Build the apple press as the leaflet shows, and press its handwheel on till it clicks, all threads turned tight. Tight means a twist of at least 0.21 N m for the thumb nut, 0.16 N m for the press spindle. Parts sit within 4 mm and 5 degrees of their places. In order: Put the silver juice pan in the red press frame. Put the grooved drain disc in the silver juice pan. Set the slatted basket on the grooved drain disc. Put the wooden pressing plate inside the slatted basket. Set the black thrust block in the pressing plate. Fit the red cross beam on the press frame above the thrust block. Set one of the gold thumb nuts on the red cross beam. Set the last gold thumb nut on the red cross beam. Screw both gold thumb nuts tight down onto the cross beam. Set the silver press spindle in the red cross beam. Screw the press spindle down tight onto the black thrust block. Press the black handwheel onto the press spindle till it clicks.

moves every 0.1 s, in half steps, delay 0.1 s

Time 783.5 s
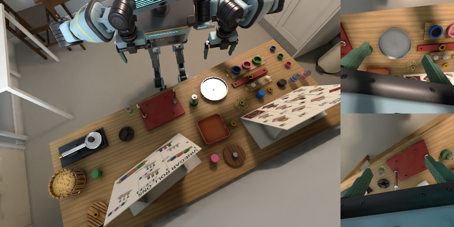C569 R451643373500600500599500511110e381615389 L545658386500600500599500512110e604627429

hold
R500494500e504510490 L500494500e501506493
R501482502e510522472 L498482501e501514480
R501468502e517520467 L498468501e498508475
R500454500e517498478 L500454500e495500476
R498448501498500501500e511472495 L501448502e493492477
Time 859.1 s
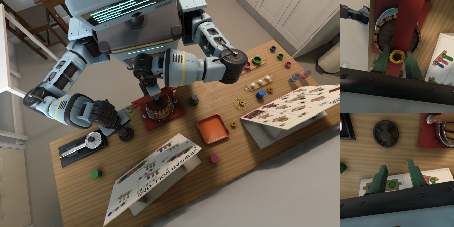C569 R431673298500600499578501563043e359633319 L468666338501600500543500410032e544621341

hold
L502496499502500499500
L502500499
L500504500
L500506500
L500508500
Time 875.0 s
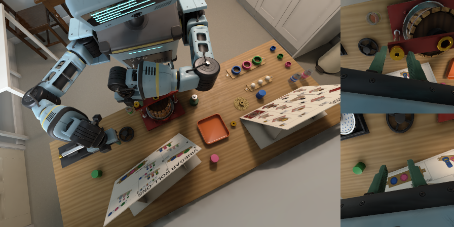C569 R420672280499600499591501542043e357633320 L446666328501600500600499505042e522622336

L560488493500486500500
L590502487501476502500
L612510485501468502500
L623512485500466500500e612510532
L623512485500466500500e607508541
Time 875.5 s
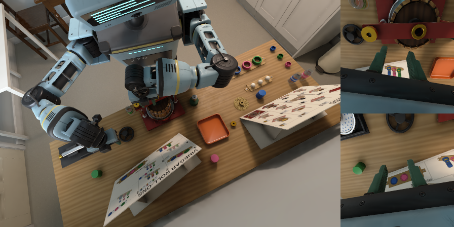C569 R420672280499600499591501542043e357633320 L465664325500600500598500522042e539624339

L623512485502466499500e604512549
L623512485501464497500e595514552
L621512485499464498500e589512559
L621510485500466500500e582512564
L625510484500466500500e575514567
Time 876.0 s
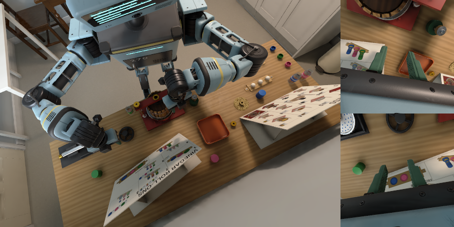C569 R420672280499600499591501542043e357633320 L499668321500600500585500553042e568627353

L625514484502466499500e566512568
L621512483500466500500
L622512483499464498500
L623512485499464498500
L623514485499466498500
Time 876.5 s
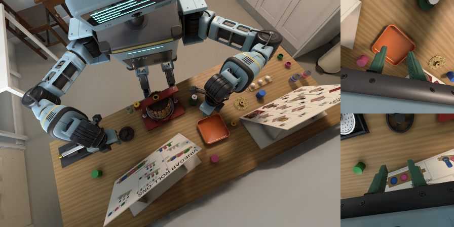C569 R420672280499600499591501542043e357633320 L533671317499600500562500578042e585631371

L621520485502466499500
L613536486500470500500e519508537
L591562489499484498500
L563582492
L533590495
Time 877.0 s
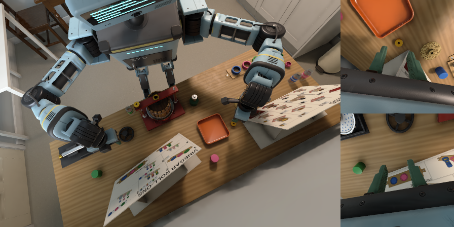C569 R420672280499600499591501542043e357632320 L566682313500600500539500592042e593636384

L512578497
L500558500
L498536501
L498516501
hold
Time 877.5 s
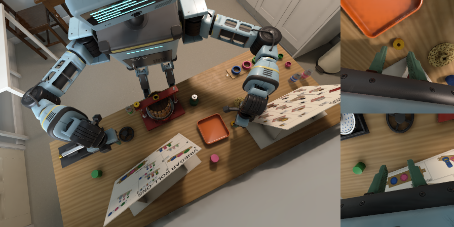C569 R420672280499600499591501542043e357632320 L569699312500600500539500592042e593641385

hold
hold
L503520503
L504540505
L504548505500502500500
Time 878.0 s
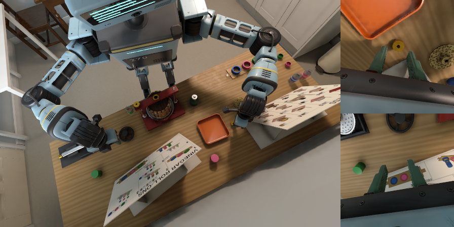C569 R420672280499600499591501542043e357632320 L569702313500600500539500592042e593642385

L501544502e500508500
L501538502
L500526500
L500514500
hold
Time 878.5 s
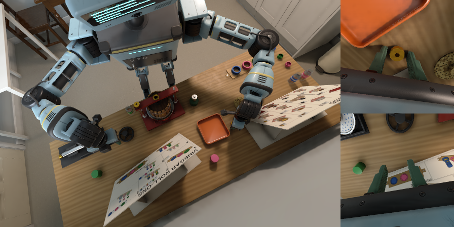C569 R420672280499600499591501542043e357633320 L569712313500600500540500592042e593645385

hold
hold
L500500500500500500460
L500500500500500500460
L500500500500500500464
hold
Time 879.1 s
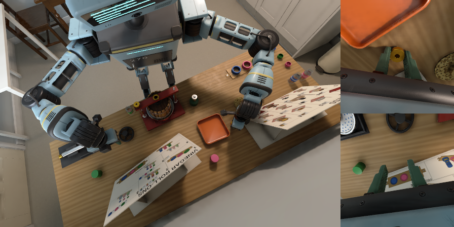C569 R420672280499600499591501542043e357633320 L569712313500600500540500592027e593645385

L500486500
L499462498
L497442499
L494432502
L487428505
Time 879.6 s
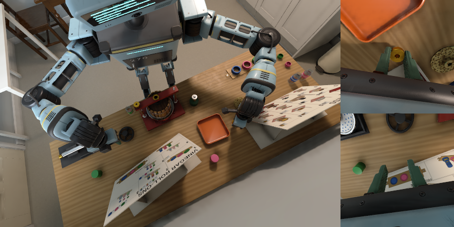C569 R420672280499600499591501542043e357633320 L569703313500600500540500592027e593643386

L480432510
L469436515e501474502
L460440518e499474498
L441446526500498500500e498480494
L416454538e495484489
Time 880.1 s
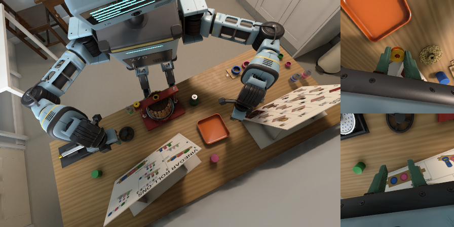C569 R420672280499600499591501542043e357632320 L561685317500600500539500592027e594636386

L400454545501498502500
L395460549
L391462551
L388462550501498502500
L390464549e467472446
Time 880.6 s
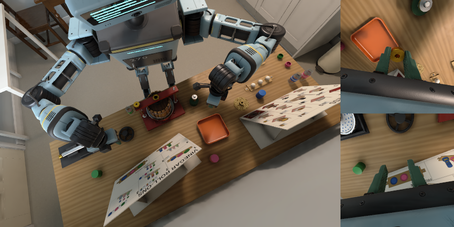C569 R420672280499600499591501542043e357632320 L533673330501600499538500592027e591632381

L391464551503498501500e458462439
L391464551
L394464547501498502500
L407470542
L427480534
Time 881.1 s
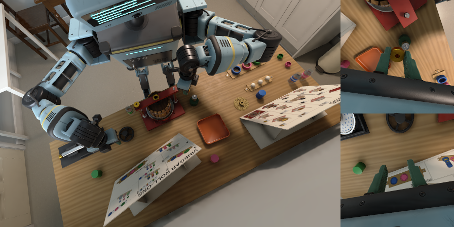C569 R420672280499600499591501542043e357633320 L504663344501600500536500593027e579623364

L449492523
L470510512
L487518505
hold
hold
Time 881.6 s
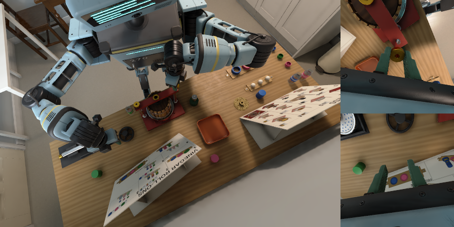C569 R420672280499600499591501542043e357633320 L494664348500600500536500593027e570620356

hold
L492504501
L484508504
L483508507
L487506505
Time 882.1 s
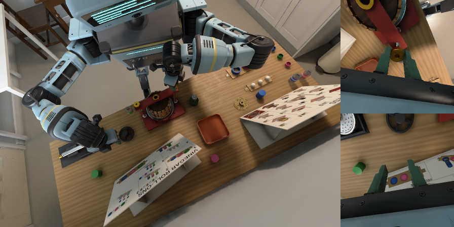C569 R420672280499600499591501542043e357633320 L492665349500600500536500593027e569621355

L493502503
hold
hold
L499500498
L497502499
L496506500
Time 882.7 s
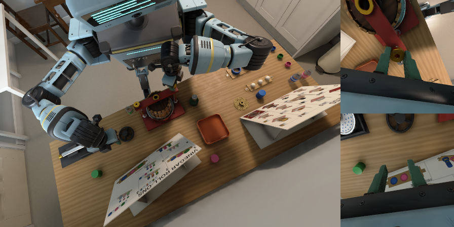C569 R420672280499600499591501542043e357633320 L491666349500600500536500593027e567621353

L498506501
L503506501
L504506500
L504506498
L502508499
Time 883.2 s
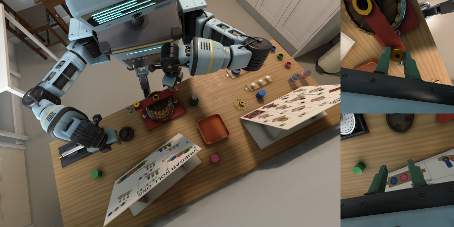C569 R420672280499600499591501542043e357633320 L491668349500600500536500593027e567622353

L500510500
L498510501
L498508501
L499504498
hold
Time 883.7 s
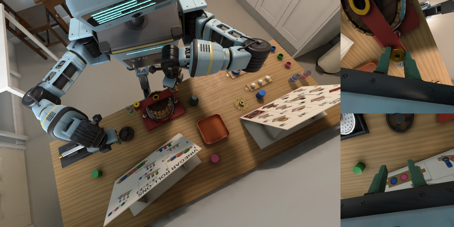C569 R420672280499600499591501542043e357633320 L491669349500600500536500593027e567623353

hold
hold
R511492521500486500500
R524484549500472500500
R537474576500456500500
R546468593500444500500e512470497
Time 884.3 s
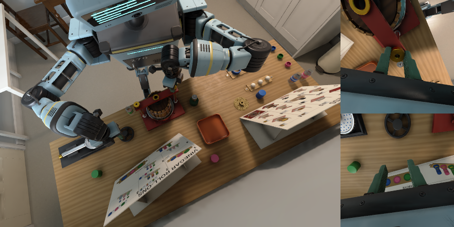C569 R424670287500600499583501555043e357632320 L491669349500600500536500593027e567623353

R552466602501440502500e517460495
R552466606503438501500e531462492
R550468603503438501500
R546468593502444499500
R539478581502454499500
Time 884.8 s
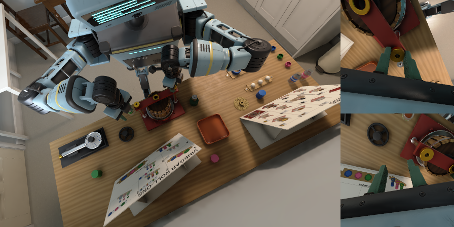C569 R440660318500600499535501594043e365623317 L491669349500600500536500593027e567623353

R529486562500466500500
R519502537501482502500
R509516516
R504514505502500499500
R500506500
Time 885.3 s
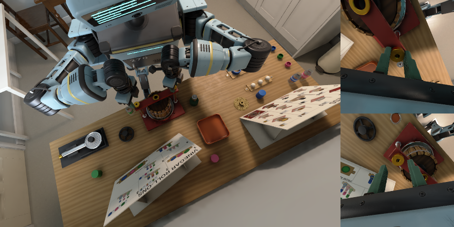C569 R444660327499600499520502598043e371622316 L491669349500600500536500593027e567623353

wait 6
R499500498
hold
hold
R500522500
R498542501e493520499
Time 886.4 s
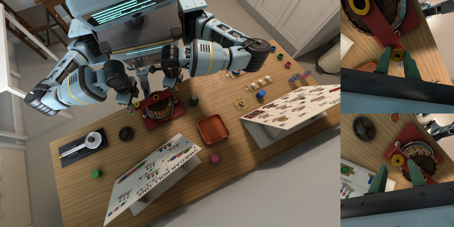C569 R444660327499600499520501598043e371623316 L491669349500600500536500593027e567623353

R498546501e491518499
R500536500
R501520497
hold
hold
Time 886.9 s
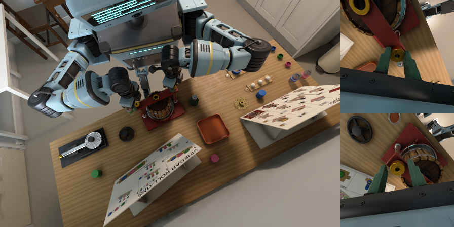C569 R444670327499600499520501598043e370628315 L491669349500600500536500593027e567623353

hold
R500500500502514499460 L499502498500512500500
R500500500502532499460 L499502498500532500500
R499500498500566500460 L499502498498568501500
R498500496498600501500 L499502498498600501500e498516496
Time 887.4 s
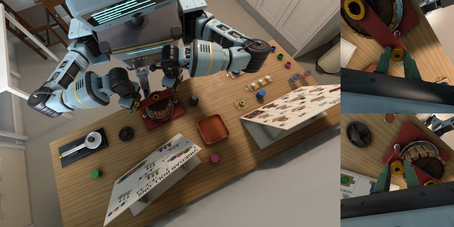C569 R444670327500600500546500589027e370627315 L491669349500600500560500580027e567625353

R498500496498616501500 L499502498500614500500
R498500496498618501500e495478504 L499502498498618501500
R498500496498618501500 L499502498498618501500
R498500496498618501500 L497502499500616500500
R497500497498618501500e495480504 L497502499500616500500
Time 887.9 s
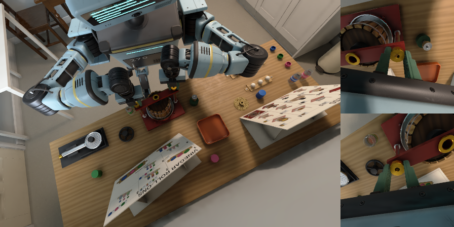C569 R444670327500600500600500499027e369623316 L491670349501600500598499483027e566630351

R497500497498618501500 L497502499499620503500
R497500497500618500500e498480505 L497502499498618501500
R497500497500620500500 L497502499500618500500
R497502497498620501500e498478505 L497502499500618500500
R497502497500618500500 L497502499498618501500
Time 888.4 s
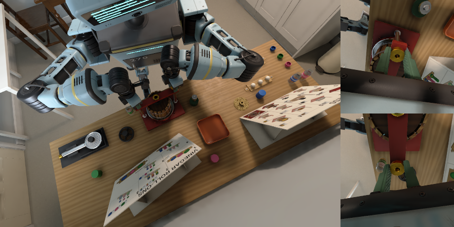C569 R444670327500600500552500415027e368619317 L491670349501600500537500407027e565635350

R497502497500618500500e499476507 L497502499501618502500
R497502497501620502500 L497502499500618500500
R497502497501618502500 L496502500498618501500e494518496
R497502499500618500500 L496502502501618502500
R497502499500618500500e501476508 L496502502501618502500
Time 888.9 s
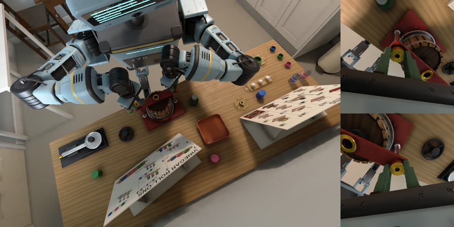C569 R445670327500600500446500416027e368613319 L491670349501600500432500426027e563640349

R497502499500616500500 L498502501499616503500
R497502499500614500500 L498502501499614503500e501508502
R497502499500610500500 L498502501500610500500e508484503
R497502499500612500500 L498502501500612500500
R497502499500616500500e502474510 L498502501501616502500
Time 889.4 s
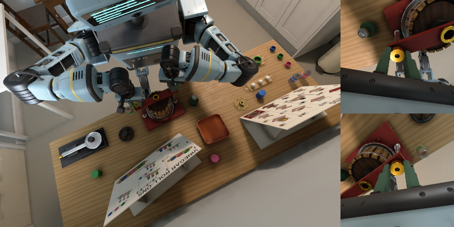C569 R444670327500600499400500508027e368607321 L491670349501600500403501525027e562642349

R497502499500616500500 L498502501501616502500
R497502499500616500500 L498502501501614502500
R497502499500578500500 L498502501501578502500
R497502499500532500500 L498502501501532502500
hold
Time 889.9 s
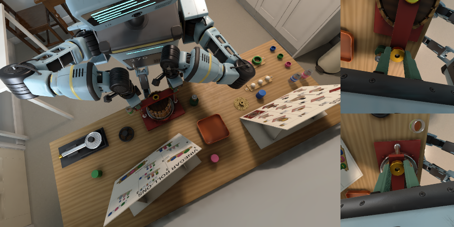C569 R444670327500600500444500583027e369601323 L491670349501600500459500591027e561646348

hold
R500500500500500500500 L500500500500500500500
hold
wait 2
R499500498500498500513 L500500500500496500513
R497500499500486500500 L498500501501486502500e508484503
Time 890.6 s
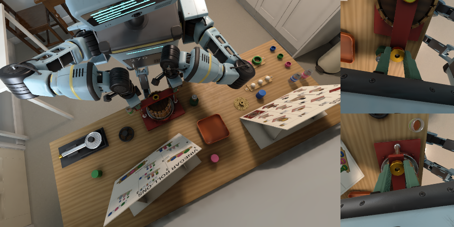C569 R444670327500600500445500584030e369601323 L491670349501600500460500592028e561646348

R498500501500466500500 L497500499501468502500e518456508
R500498500500432500500 L500500500500432500500e526414515
R500498500500400500500 L502498499500400500500e526396522
R500500500500386500500 L502496499500386500500e518424518
R500500500500382500500 L500496500500382500500
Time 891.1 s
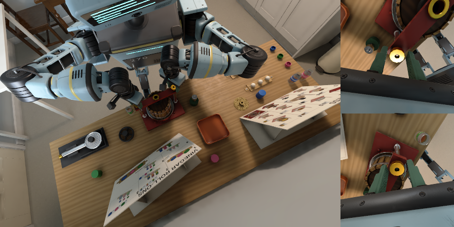C569 R444670327500600500407500537040e369604322 L491670349500600500415500552040e566630351

R502498499500384500500 L499498498500384500500
R500498500500384500500e500520494 L499498498501384502500e502476510
R500498500500382500500 L500500500501382502500
R501500502500382500500 L501500502500382500500
R500500500500382500500e501520493 L500500500502382499500e499474509
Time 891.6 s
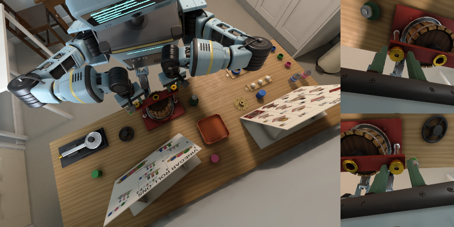C569 R444669327500600500426500433040e368611320 L491669349500600500416500446040e567621353

R499500498500384500500 L499500498502384499500
R500500500500388500500 L500500500500388500500
R501500502500394500500e502518495 L500500500500394500500
R500500500500394500500 L500500500500394500500e502488504
R500500500500388500500 L500500500500388500500
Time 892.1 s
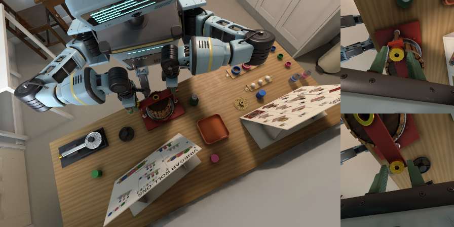C569 R444669327500600500533500406040e368618318 L491669349500600500517500401040e567615355

R500502500500384500500e505518496 L500500500500384500500
R500500500498382501500 L500498500500382500500
R500500500500382500500 L500500500501382502500e503472512
R500500500501384502500 L500500500501384502500
R500500500500382500500e506512498 L500500500500382500500
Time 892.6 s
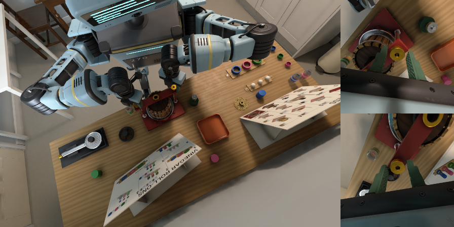C569 R444669327500600500597500477040e369622317 L491669349500600500592500461040e567610357

R500500500500382500500 L500500500502382499500
R500500500500382500500 L500500500501382502500e496472512
R500502500500382500500 L500500500500384500500
R500500500500384500500 L500498500500384500500
R500500500498386501500e504510498 L500500500501386502500e495470515
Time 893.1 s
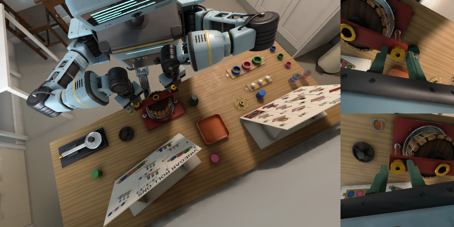C569 R444669327500600500563500578040e369627316 L491669349500600500575500566040e566602360

R500500500498420501500 L502500499500418500500
R500500500500466500500 L502500499500466500500
L500500500
hold
R500500500500502500460 L500500500500502500460
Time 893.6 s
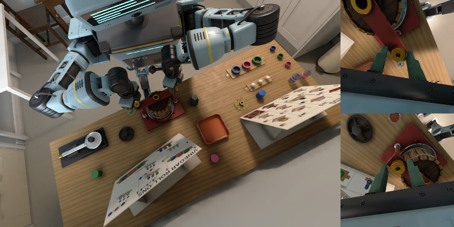C569 R444669327500600500520500598040e370629315 L491669349500600500536500593040e565598362

R500500500500510500500 L500500500500510500500
R500500500500524500500 L500500500500524500500
R499500498500556500500 L499500498500556500500
R499500498500592500500 L499500498498592501500
R499500498500614500500e497480503 L499500498498612501500e504526490
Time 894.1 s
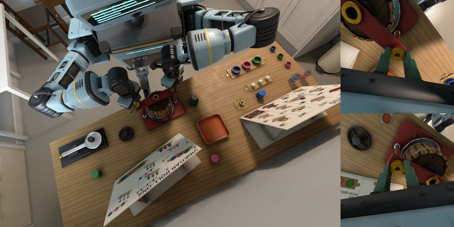C569 R444669327500600500558500581027e370628315 L491669349500600500571500570027e566602360

R499500498500618500500 L499500498500616500500
R499500498500618500500 L499500498498616501500
R499500498500618500500e497480503 L499500498498618501500e503524492
R498500496500618500500 L499500498500618500500
R498500496500620500500 L499500498500618500500
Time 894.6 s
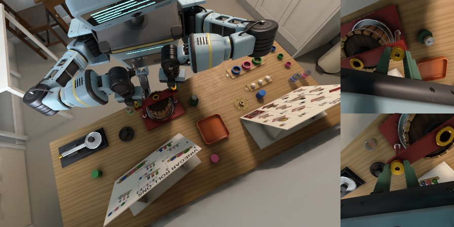C569 R444669328500600500599500484027e369623316 L491669349500600500594500467027e567609357

R498500496500620500500e496478506 L499500498498618501500e506524493
R497500497500618500500 L500500500498616501500
R497500497500618500500 L500500500500618500500
R497500497500618500500e496480506 L499500498500618500500e501522493
R497500497500618500500 L499500498498616501500
